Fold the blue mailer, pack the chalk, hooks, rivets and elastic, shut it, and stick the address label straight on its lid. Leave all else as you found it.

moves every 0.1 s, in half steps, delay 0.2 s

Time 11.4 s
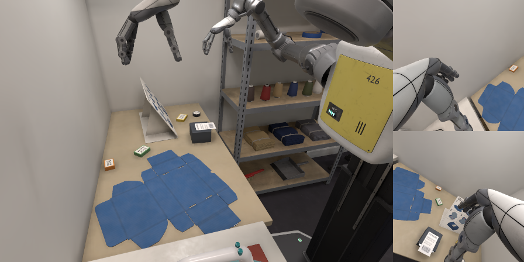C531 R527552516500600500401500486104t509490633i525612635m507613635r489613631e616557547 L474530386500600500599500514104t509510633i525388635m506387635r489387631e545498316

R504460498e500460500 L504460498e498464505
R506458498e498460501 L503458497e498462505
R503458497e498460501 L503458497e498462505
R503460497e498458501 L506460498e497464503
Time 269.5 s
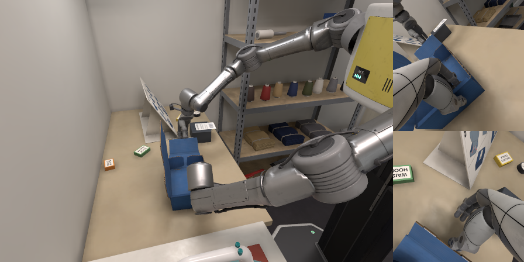C531 R482657488501587451476547585050t513517634i525583636m507583635r489584632e565561516 L503665396493600499500499400003t517461634i525441636m505443634r489445631e564571329

R506466467498500512500t498489499 Lt505460480
R505468465500500511500t499494499 Lt505460480
R506472461503500512500t500498499 Lt505460480
R507476458507502512500t500501500 Lt505460480
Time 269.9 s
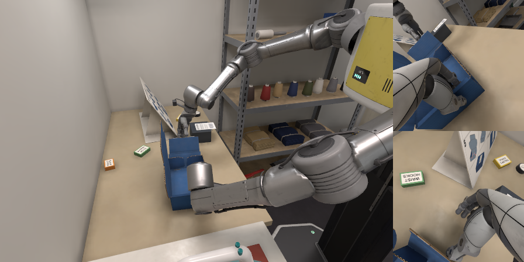C531 R483651482494587451472546584074t511503633i525592636m507592635r489593632e566558521 L503665396493600499500499400003t517461634i525441636m505443634r489445631e564571329

R506480456508502510500t500502500 Lt505460480
R507486454509502505500t500503501 Lt505460480
R508494451510502503500t500503500 Lt505460480
R507502449510502503500t500503500e478508462 Lt505460480
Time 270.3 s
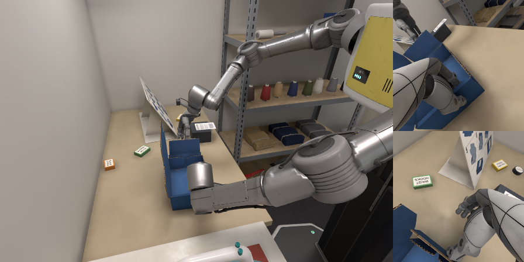C531 R484645472486589456469538587073t511504633i525593636m507593635r489593632e566558521 L503665396493600499500499400003t517461634i525441636m505443634r489445631e564571329

R509508449509502501500t500502500 Lt505460480
R510514451506502500500 Lt505460480
R507520454t500501500 Lt505460480
R506528456 Lt505460480
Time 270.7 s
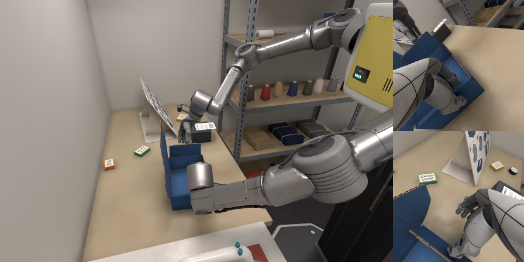C531 R485646461484591463470532590068t512509633i525593636m507593635r489593632e563559514 L503665396493600499500499400003t517461634i525441636m505443634r489445631e564571329

R507534460 Lt505460480
R507536460t500499501 Lt505460480
R507534458e490520459 Lt505460480
R505524470t499497501e492514469 Lt505460480
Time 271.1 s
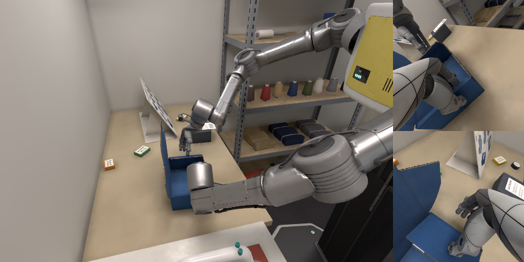C531 R487652452484591463471532590065t512511633i525593636m507593635r489593632e561565507 L503665396493600499500499400003t517461634i525441636m505443634r489445631e564571329

R502510488 Lt505460480
Lt505460480
Lt505461480
Rt499496499 Lt505460480
